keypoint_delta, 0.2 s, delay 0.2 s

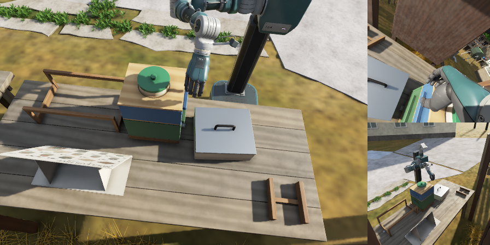R 96 688 549, -1 100 0, -20 0 -98, 40, tips 15 20 125, 21 74 126, 4 76 125, -12 75 122, -27 76 109. Base. Camera 1052, 4 87 49, 100 -5 0

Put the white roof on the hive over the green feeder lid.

R603558476488501495515501502t500501500i500498500m500498500r500498500l500499500 B500500500
